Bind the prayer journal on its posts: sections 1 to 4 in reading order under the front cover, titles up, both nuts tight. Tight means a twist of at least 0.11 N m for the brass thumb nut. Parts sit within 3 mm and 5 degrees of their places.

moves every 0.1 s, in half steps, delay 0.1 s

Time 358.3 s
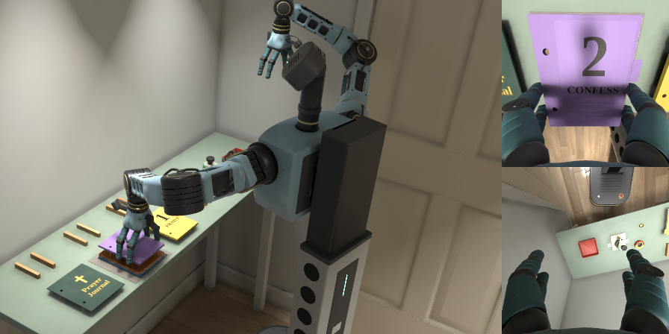C528 R536671746500600500430500428112t519434631i519566631m481566631r481434631e603651736 L438762601500600500550500587110t519563631i519436630m481436630r481563631e474677540

L501510501
L503510500
L503512500
L503512500
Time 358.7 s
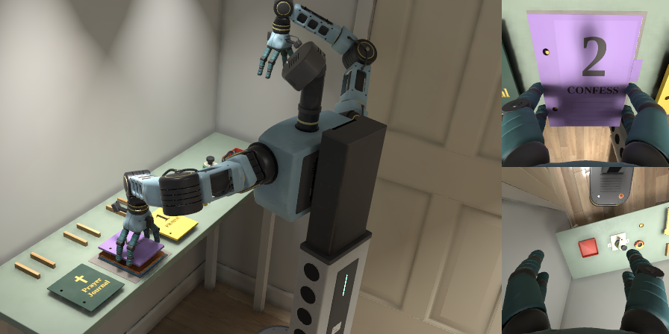C528 R535672746500600500430500428112t519434631i519566631m481566631r481434631e603651736 L438764601500600500550500587110t519563631i519436630m481436630r481563631e473677540

L501514499
L501514499
L501512499
L503512500
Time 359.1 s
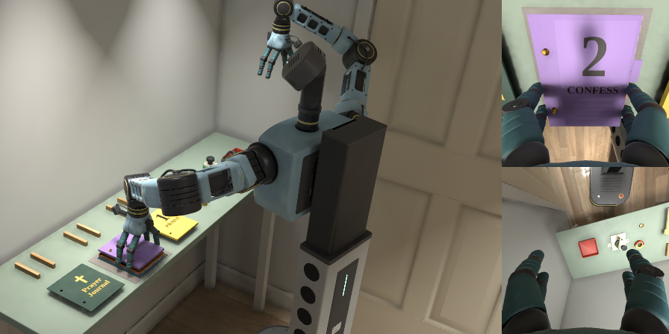C528 R536671746500600500430500428112t519434631i519566631m481566631r481434631e603651736 L438766601500600500550500587110t519563631i519436630m481436630r481563631e472678541

hold
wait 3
Lt500493502i500511503m500511503r500491502
Lt500501500i500501500m500501500r500501500
Lt500502500i500498500m500498500r500502500
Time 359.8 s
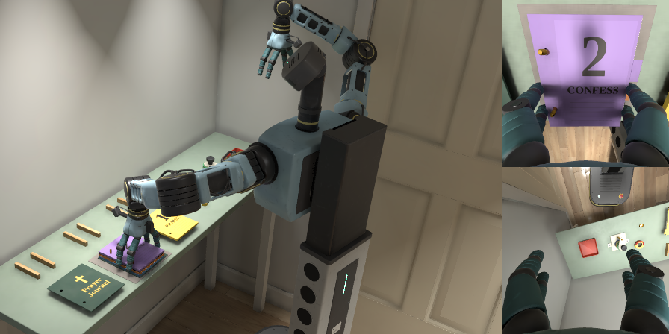C528 R536671746500600500430500428112t519434631i519566631m481566631r481434631e603651736 L438768601500600501550500587111t519563631i519436630m481436630r481563631e471678541

Lt500504500i500496500m500496500r500504500
Lt500509496i500490496m500490496r500509496
Lt500509496i500492496m500492496
hold
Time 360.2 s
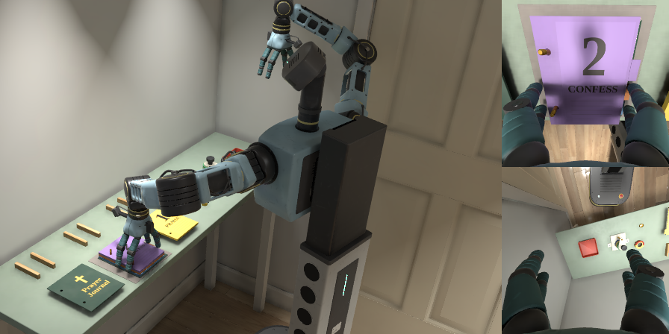C528 R536672746500600500430500428112t519434631i519566631m481566631r481434631e603651736 L438767601500600501550500587112t519568630i519431629m481431629r481568630e471678541

Lt500502499
hold
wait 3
L501492499
L501476499
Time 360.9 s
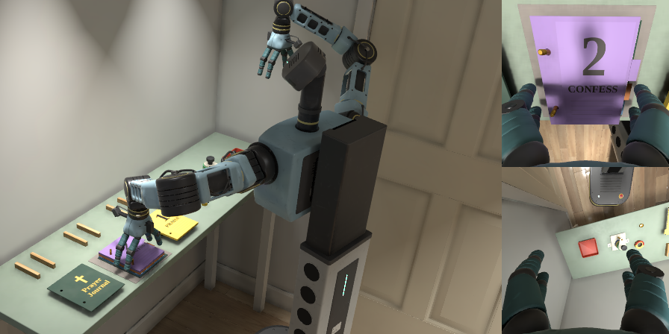C528 R536672746500600500430500428112t519434631i519566631m481566631r481434631e603651736 L438767601499600501550500587112t519574627i519425626m481426626r481574626e471678541

L506456511
L519442530e504510496
L535448557e482524508
L549468586
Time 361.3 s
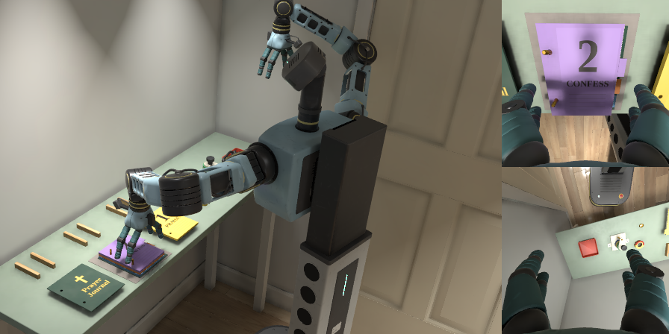C528 R536671746500600500430500428112t519434631i519566631m481566631r481434631e603651735 L440761604499600501550500587112t519574627i519425626m481425626r481574626e473677540

L559488606
L563498615i500501500
L565500617
L566500615
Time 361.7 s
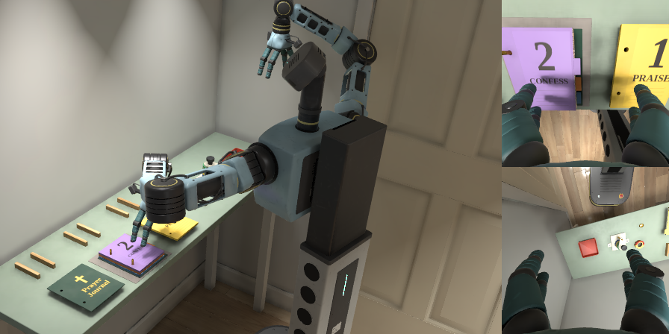C528 R535672747500600500430500428112t519434631i519566631m481566631r481434631e603651735 L449758621499600500550500587112t519574627i519426626m481425626r481574626e464686546

L561500606
L552500589
L539500567
L527500545
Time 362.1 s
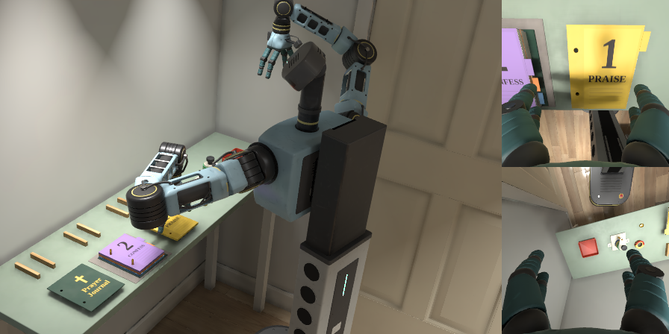C528 R536672747500600500430500428112t519434631i519566631m481566631r481434631e603651735 L458758638499600500550500587112t519574627i519427626m481425626r481574626e451700560

L516500525500502500500
hold
hold
L503500500
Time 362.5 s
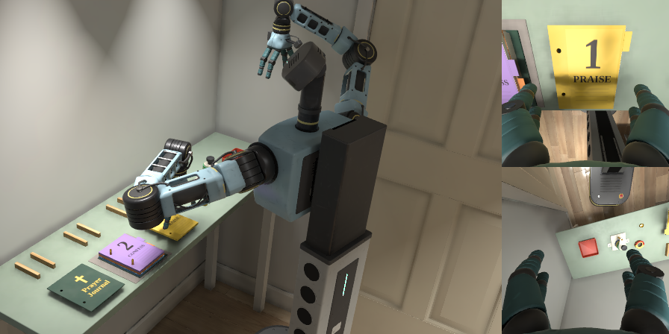C528 R536672747500600500430500428112t519434631i519566631m481566631r481434631e603651735 L460759642499600500550500586112t519574627i519427626m481425626r481574626e448705567

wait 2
L501514499
L501528499
L503546500
L503554500
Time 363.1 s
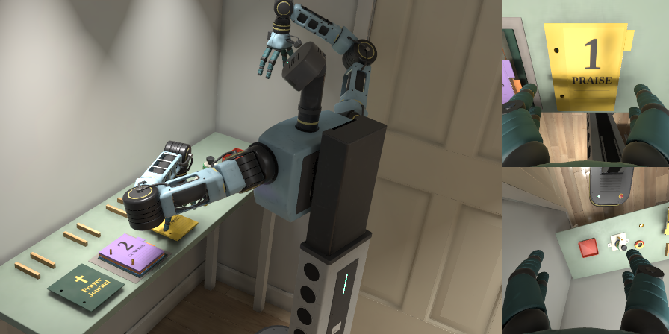C528 R536672747500600500430500428112t519434631i519566631m481566631r481434631e603651735 L461761642500600500550500586112t519574627i519427626m481425626r481574626e448705567

L503548500
L501534499
L501518499
hold
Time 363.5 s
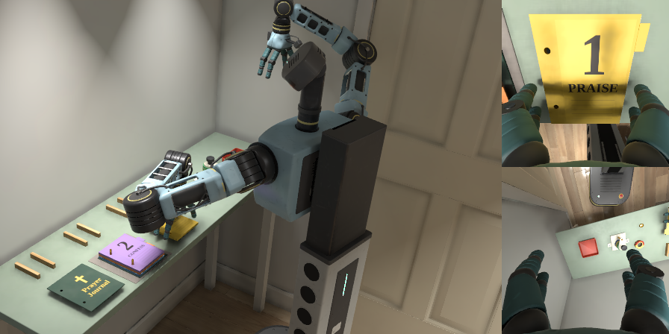C528 R536672747500600500430500428112t519434631i519566631m481566631r481434631e603651735 L461769642500600500550500586112t519574627i519427626m481425626r481574626e448708567

hold
hold
Lt500493504i500503503m500506504r500493504
Lt500487505i500509505m500512505r500487505
Lt500487503i500511504m500513504r500487504
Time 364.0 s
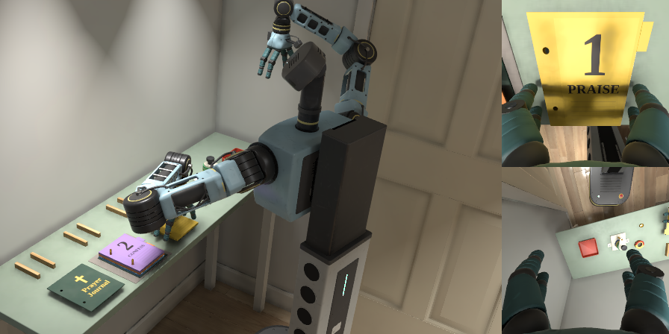C528 R536672747500600500430500428112t519434631i519566631m481566631r481434631e603651735 L461769642499600500550500586112t519570629i519428628m481428628r481571628e449708567

Lt500491501i500512503m500511502r500490502
Lt500498501i500502501m500502501r500500501
Lt500493503i500508503m500509504r500493503
Lt500488505i500515505m500516506r500485505
Lt500488504m500516505
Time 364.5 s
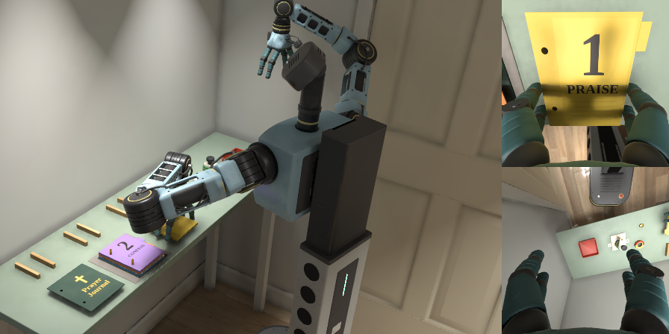C528 R536672747500600500430500428112t519434631i519566631m481566631r481434631e603651735 L461769642499600500550500586112t519563631i519434630m481434630r481564631e449708567

L501498499
L501486499r500487503
L498468496
L490446478
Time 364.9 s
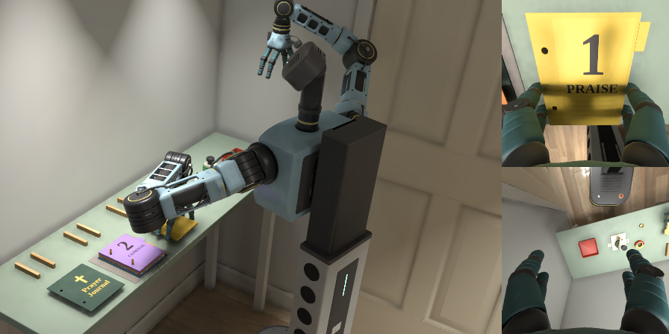C528 R536672747500600500430500428112t519434631i519566631m481566631r481434631e603651735 L461769642500600500550500586111t519562632i519434631m481435631r481563632e449708567

L478436456500498500500
L462450423
L447470400
L439488382
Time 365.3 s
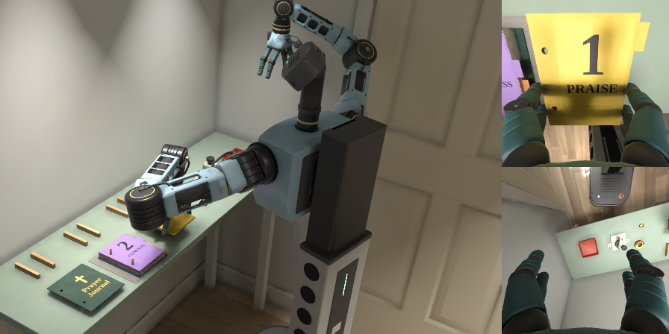C528 R536672747500600500430500428112t519434631i519566631m481566631r481434631e603651735 L457760637500600500550500587111t519562632i519434631m481435631r481563632e451701560

L436496376
L436498376e588414428
L438498380
L446502395
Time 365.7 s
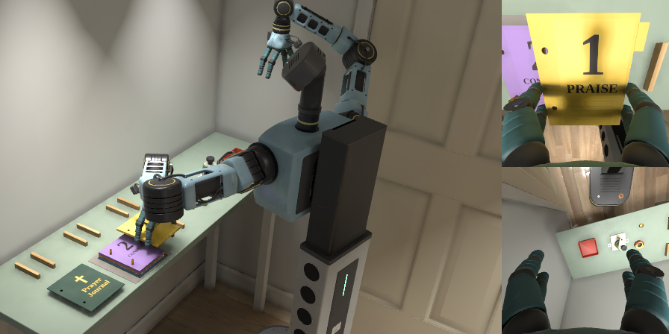C528 R536671746500600500430500428112t519434631i519566631m481566631r481434631e603651735 L447759617500600501550499587111t519562632i519434631m481435631r481563632e464684545

L458506415
L474512445
L487514470
hold
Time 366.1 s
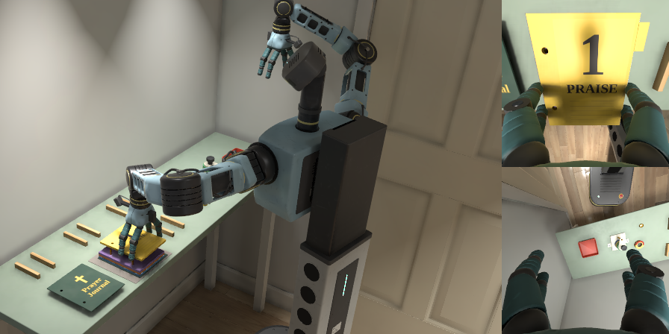C528 R536671746500600500430500428112t519434631i519566631m481566631r481434631e603651736 L439760602500600501550499587111t519562632i519434631m481435631r481563632e474677540

hold
L501500499
hold
hold
L501500501
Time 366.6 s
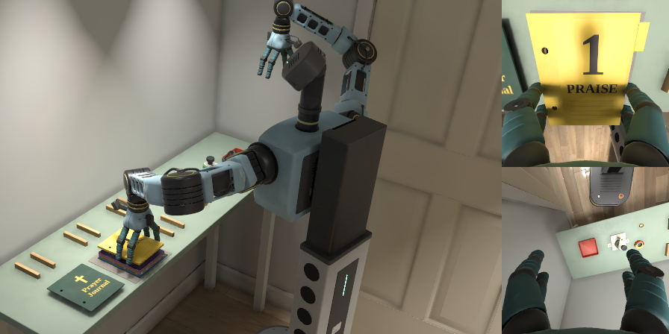C528 R536671746500600500430500428112t519434631i519566631m481566631r481434631e603651736 L438762601500600500550500587111t519562632i519434631m481435631r481563632e474676540

L503500503500502500500
L504502504
L503506503
L504508501
L503512500t500490502i500516504m500516504r500488503
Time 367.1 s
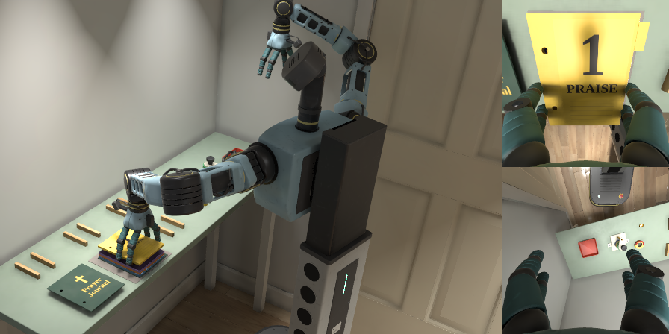C528 R536672746500600500430500428112t519434631i519566631m481566631r481434631e603651735 L439762601500600500550500586111t519562632i519434631m481435631r481563632e473677540

L503512500
L501514499
L501512499
L501512499
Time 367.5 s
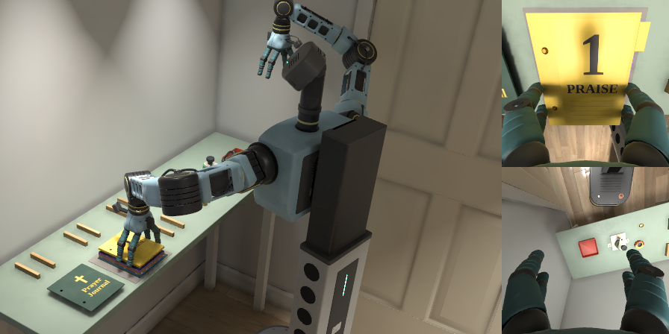C528 R536671746500600500430500428112t519434631i519566631m481566631r481434631e603651736 L439764601500600500551500586111t519562632i519435631m481435631r481563631e472677540

L503510500
hold
hold
hold
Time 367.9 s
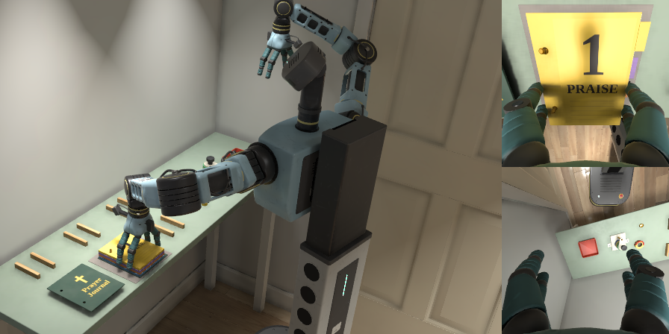C528 R536671746500600500430500428112t519434631i519566631m481566631r481434631e603651736 L439766601500600500551500586111t519562631i519435631m481435631r481563631e472678541

hold
Lt500495502i500507503m500508503r500494502
L500500500t500500501i500499500m500499500r500499500
Lt500502500i500498500m500498500r500502500
Lt500504499i500497499m500497499r500504499
Lt500511495i500491495m500491495r500511495
Lt500517489i500486490m500485490r500516490
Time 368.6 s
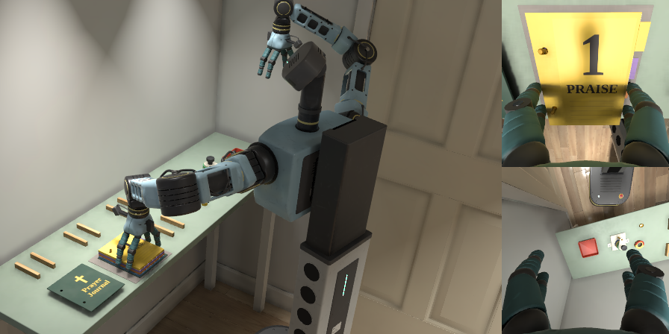C528 R536672746500600500430500428112t519434631i519566631m481566631r481434631e603651736 L439767601500600500550500586112t519566631i519431630m481432630r481566631e472678541

Lt500513491i500489492m500488492
Lt500507495
Lr500503498
hold
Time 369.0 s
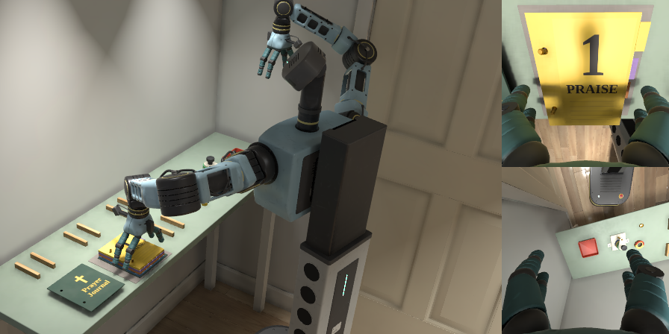C528 R536672746500600500430500428112t519434631i519566631m481566631r481434631e603651736 L439767601500600500551500586112t519581622i519419621m481419622r481581622e472678541

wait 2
L503490500m500501500
L503474500
L494458489
L477448469
L454456443
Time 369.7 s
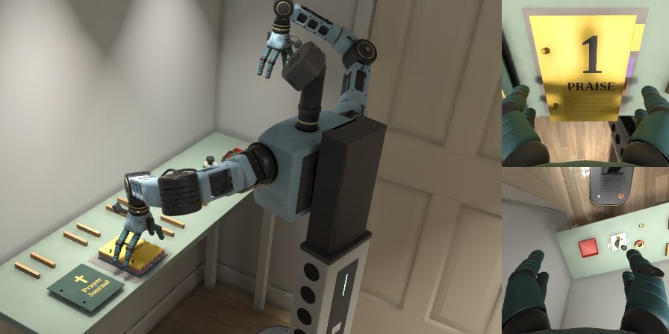C528 R535672746500600500430500428112t519434631i519566631m481566631r481434631e603651736 L438764601500600500551500586112t519581622i519419621m481419622r481581622e473677540

L436472422e530488487
L424488405e522494490
L418498400e511502494
L418502397e503504497
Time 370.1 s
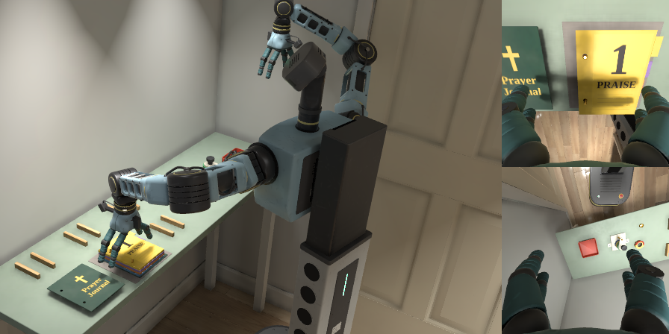C528 R536672746500600500430500428112t519434631i519566631m481566631r481434631e603651735 L429758590500600500551500586112t519581622i519419621m481419622r481581622e478674538

L418502400e496508499
L427502408e490510502
L437500423e486512504
L454502443
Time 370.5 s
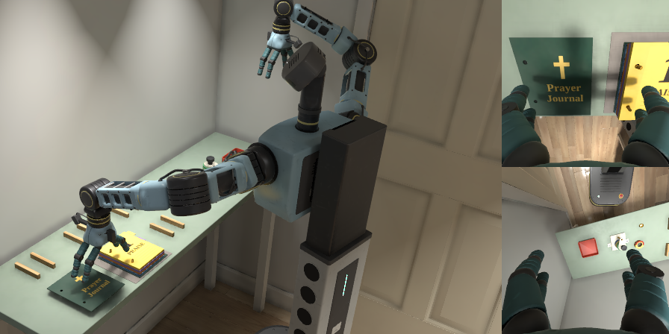C528 R535671746500600500430500428112t519434631i519566631m481566631r481434631e603651735 L416758574500600501551499586112t519581622i519419621m481419622r481581622e477676538

L469500462
L485500478
L494498489
hold
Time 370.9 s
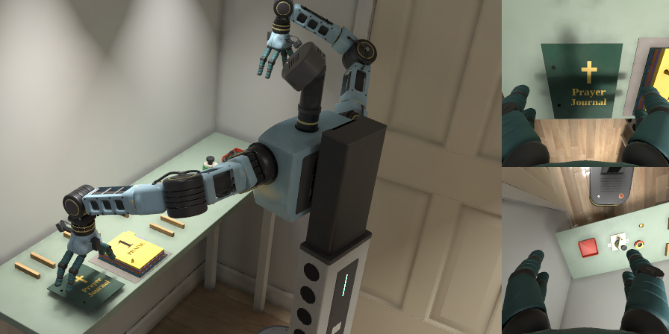C528 R535671746500600500430500428112t519434631i519566631m481566631r481434631e603651735 L409759566500600500550499586112t519581622i519419621m481419622r481581622e476677539

hold
hold
L503516500
L503532497
L501554496500498500500
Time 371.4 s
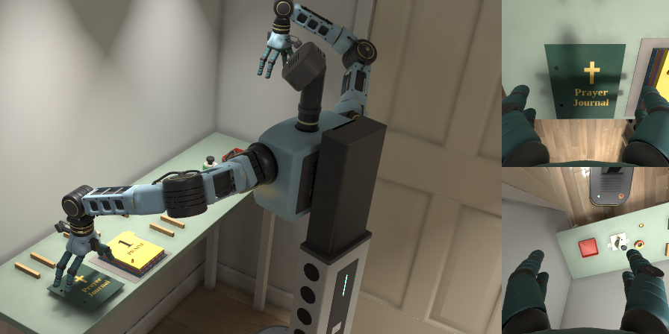C528 R535671746500600500430500428112t519434631i519566631m481566631r481434631e603651735 L409759566500600500551500586112t519581622i519419621m481419622r481581622e475677539

L501562496
L503556497
L503542497
hold
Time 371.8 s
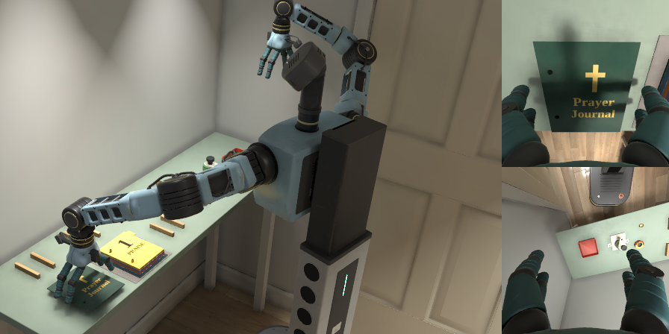C528 R535671746500600500430500428112t519434631i519566631m481566631r481434631e603651735 L409769565500600500550500587112t519581622i519419621m481419622r481581622e472679540

L503508500
hold
hold
hold
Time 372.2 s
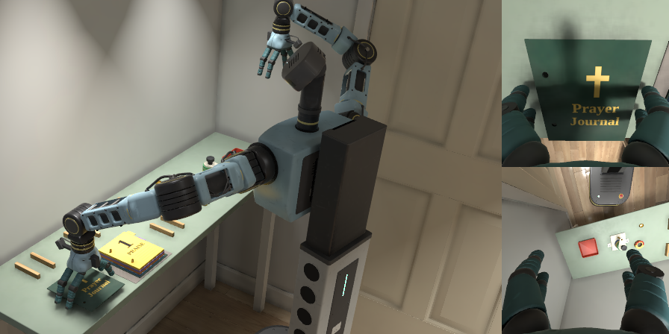C528 R535671746500600500430500428112t519434631i519566631m481566631r481434631e603651735 L409772565500600500550500587112t519581622i519419621m481419622r481581622e471680540

Lt500495503i500506504m500505504r500495503
Lt500489508i500511508m500511508r500489508
Lt500493504i500506504m500506504r500494504
Li500504502m500504502r500494503
L501496499t500494502i500508503m500508503r500491504
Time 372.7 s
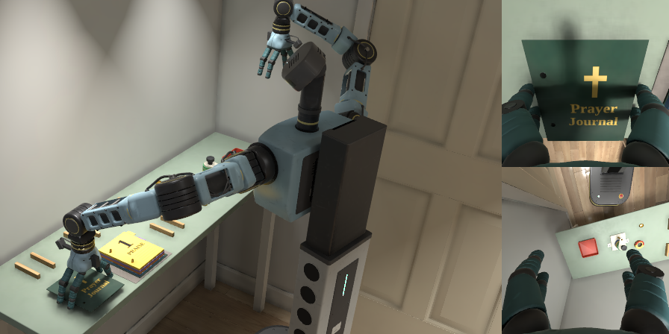C528 R535671746500600500430500428112t519434631i519566631m481566631r481434631e603651735 L409771565500600500550500587112t519574627i519426626m481426627r481575626e472680540

L500482500
L503462503
L514438518r500493503
L526424540
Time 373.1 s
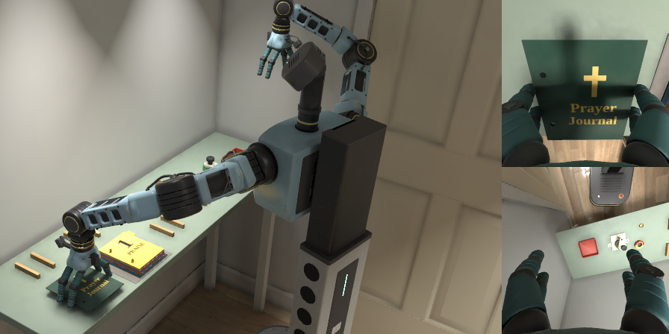C528 R535671746500600500430500428112t519434631i519566631m481566631r481434631e603651735 L409769565500600500550500587112t519573627i519426626m481427627r481573627e472679540

L547438571i500508504e525484490
L562462598
L573484616
L578494623
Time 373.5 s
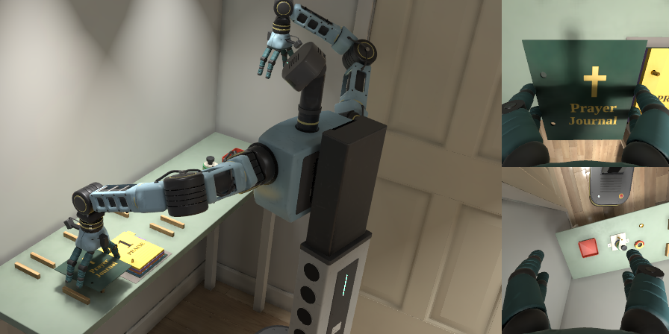C528 R536671746500600500430500428112t519434631i519566631m481566631r481434631e603651735 L414759574500600500550500587112t519573627i519427626m481427627r481573627e476676539

L580498627
L579502624
L569510607
L553520582
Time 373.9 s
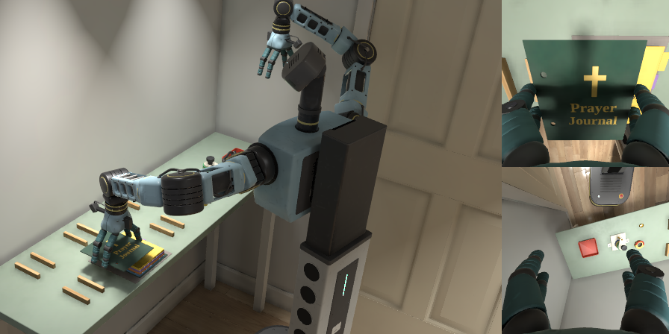C528 R535671746500600500430500428112t519434631i519566631m481566631r481434631e603651735 L426759595499600499550501587112t519573627i519427627m481427627r481573627e473677540

L534524549
L518524524
hold
L503508503
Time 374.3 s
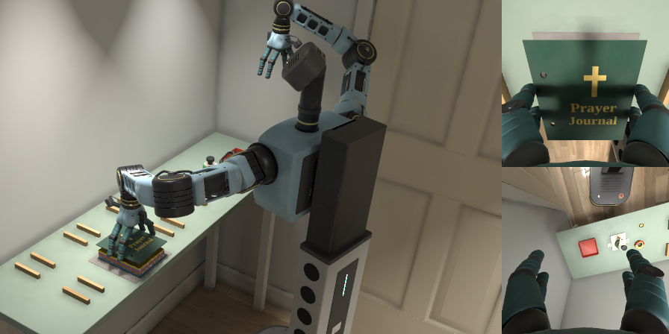C528 R535672747500600500430500428112t519434631i519566631m481566631r481434631e603651735 L433762605500600500550500587112t519573627i519427627m481427627r481573627e468680543

Lm500508503r500494502
hold
hold
hold
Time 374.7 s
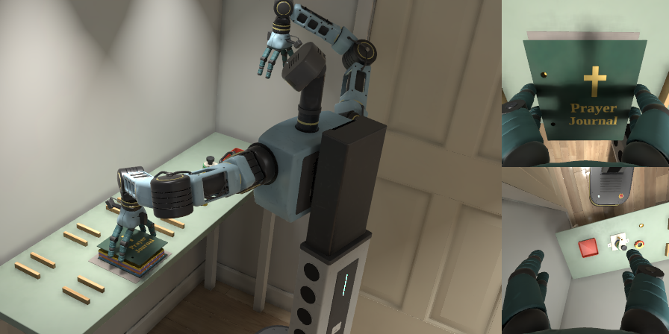C528 R536671746500600500430500428112t519434631i519566631m481566631r481434631e603651735 L433764606500600500550500587112t519573627i519427627m481427627r481573627e468681543

hold
L503500500500502500500
L503502500
L503506500
L503508500i500506502m500507503
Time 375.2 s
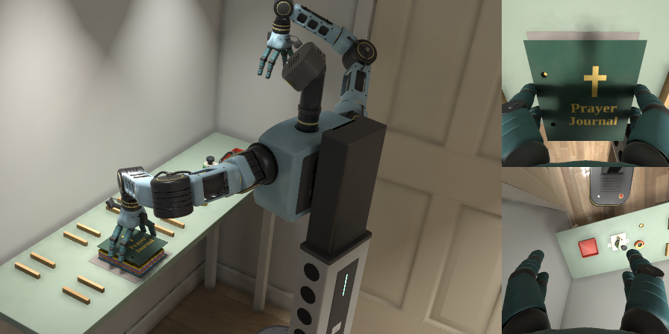C528 R536671746500600500430500428112t519434631i519566631m481566631r481434631e603651735 L433764606500600500550500586112t519573627i519427627m481427627r481573626e468681543

L503510500
L501510499
L501510499
L500510500
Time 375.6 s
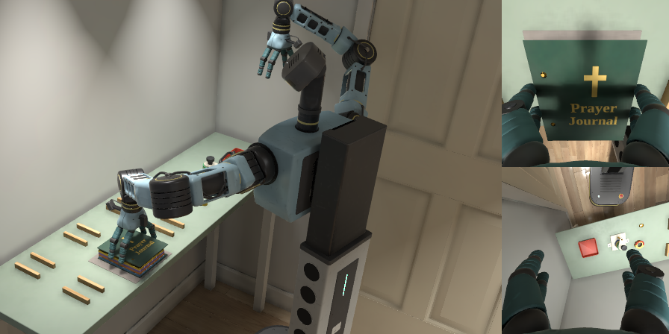C528 R536671746500600500430500428112t519434631i519566631m481566631r481434631e603651735 L433766606500600500551500586112t519573627i519427626m481427627r481573626e467681543

L501508501
L501506501
hold
hold
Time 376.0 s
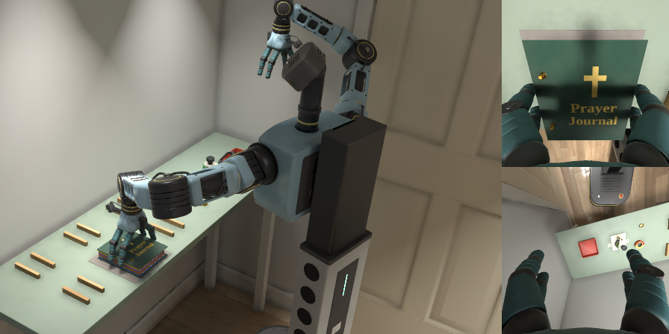C528 R536671746500600500430500428112t519434631i519566631m481566631r481434631e603651735 L433767606500600500551500586112t519573627i519427626m481427627r481573626e467682544

Lt500496502i500505503m500506503r500496502
Lt500499501i500502501m500502501r500499501
Lt500501499i500499499m500499499r500501499
Lt500503498i500497498m500497498r500503498
Lt500505497i500495497m500495497r500505497
Lt500504497r500504497
Lt500504498m500497498r500503498
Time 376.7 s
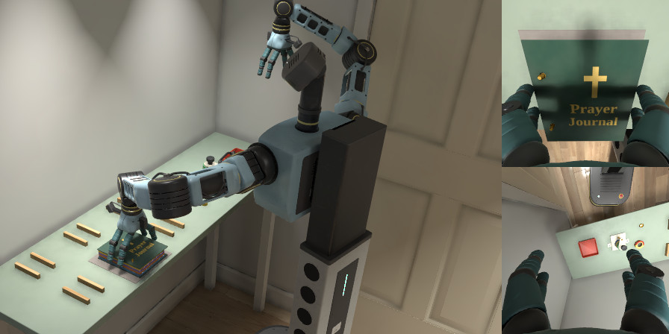C528 R535672746500600500430500428112t519434631i519566631m481566631r481434631e603651735 L433767606500600500551500586112t519577624i519423624m481423624r481577624e466682544

Lt500503498i500498498m500498498r500502498
Lm500498499r500502499
Li500498499m500498499r500502499
L501496499
L501488499
L501476499
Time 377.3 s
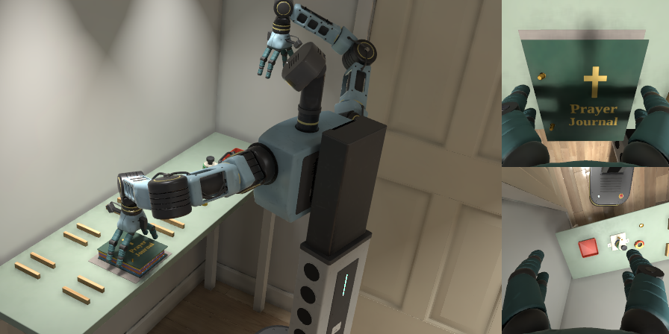C528 R536671746500600500430500428112t519434631i519566631m481566631r481434631e603651735 L433767606500600500551500586112t519581622i519419622m481419622r481581622e466682544

L503460500
L503448500e515494489
L503446500
L503456500
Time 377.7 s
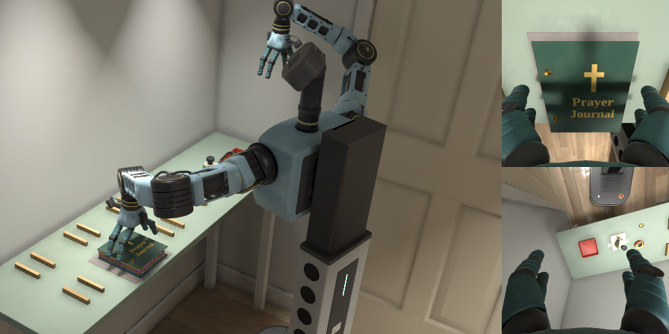C528 R536671746500600500430500428112t519434631i519566631m481566631r481434631e603651735 L433762606500600500550500586112t519581622i519419622m481419622r481581622e468680543

L503472500
L501486499
hold
hold
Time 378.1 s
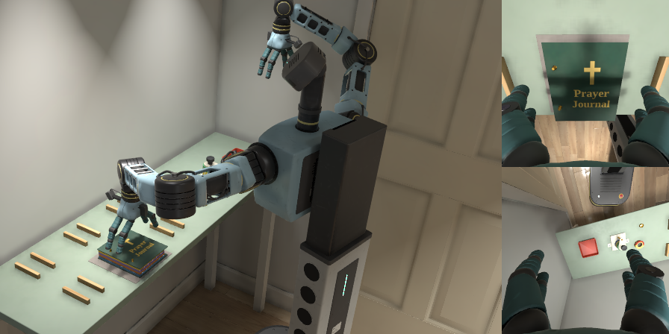C528 R536672746500600500430500428112t519434631i519566631m481566631r481434631e603651735 L433756606500600500551500586112t519581622i519419622m481419622r481581622e470680542

hold
Li500501500r500499500
Lt500496503i500505503m500504503r500496503
Lt500491506i500510506m500509506r500491506
Lt500487508i500513508m500513508r500487508
Lt500489507i500511507m500511507r500489507
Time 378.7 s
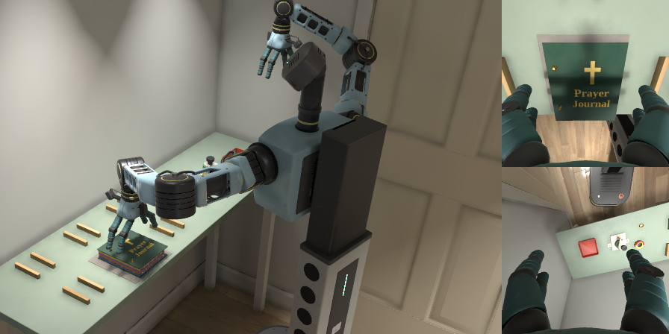C528 R536671746500600500430500428112t519434631i519566631m481566631r481434631e603651735 L433756606500600500551500586112t519577625i519423624m481423624r481577624e470680542

hold
Lt500497501
Lt500499500
Lm500501500
